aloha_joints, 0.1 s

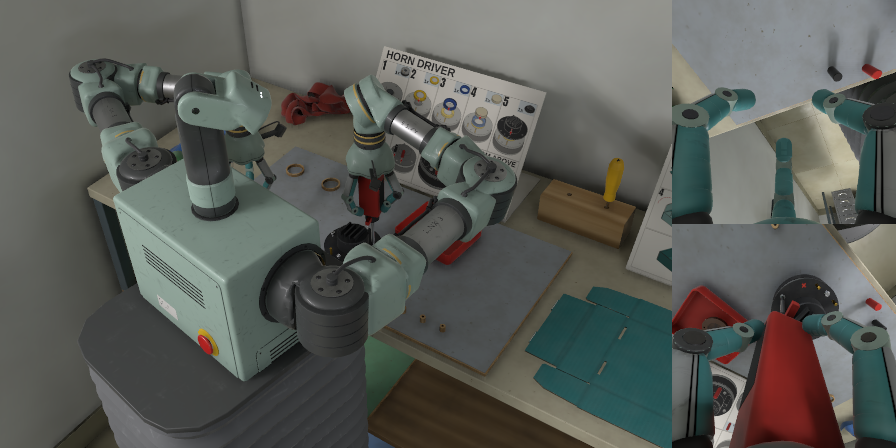R joints 87 1 -79 94 -137 125 119, 428 83 991, 0 1 -100, -33 94 1, 41, tips 0 -28 144, 27 12 145, -24 15 145. L joints 94 78 -96 134 -125 107 -51, 330 356 946, -1 0 -100, 29 -96 0, 60, tips 0 38 146, 33 -19 146, -33 -19 146. Torso joints 368. Base. Camera -456 -784 1986, 51 57 -64, 71 -70 -5
[1.632, 1.353, -1.673, 2.333, -2.182, 1.861, -0.892, 0.42, 0.000, 0.038, 0.146, 0.033, -0.019, 0.146, -0.033, -0.019, 0.146, 1.515, 0.021, -1.381, 1.643, -2.385, 2.185, 2.076, 0.29, 0.000, -0.028, 0.144, 0.027, 0.012, 0.145, -0.024, 0.015, 0.145, 0.368, 0.000, 0.000, 0.000]

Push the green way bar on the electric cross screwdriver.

[1.633, 1.353, -1.673, 2.333, -2.182, 1.862, -0.893, 0.42, 0.000, 0.038, 0.146, 0.033, -0.019, 0.147, -0.033, -0.019, 0.146, 1.501, 0.023, -1.386, 1.647, -2.392, 2.180, 2.087, 0.18, 0.000, -0.003, 0.132, -0.009, -0.003, 0.125, 0.007, -0.005, 0.125, 0.368, 0.000, 0.000, 0.000]
